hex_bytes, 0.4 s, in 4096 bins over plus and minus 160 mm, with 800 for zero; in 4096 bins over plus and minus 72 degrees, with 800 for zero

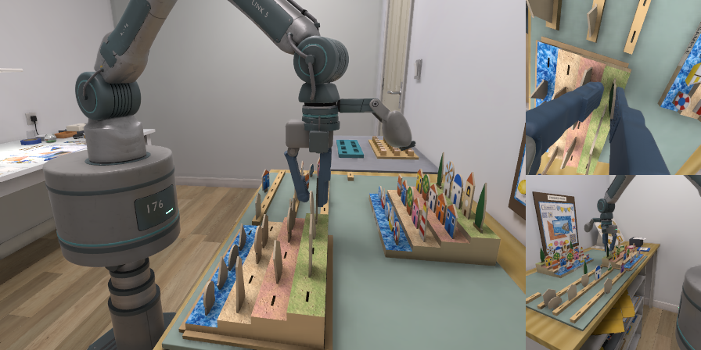R 99 227 584, 0 100 0, 98 0 -20, 16. Base. Camera 335, -1 29 96, 100 3 0

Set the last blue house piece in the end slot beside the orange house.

7FC80B7E8803803800EA3800800800
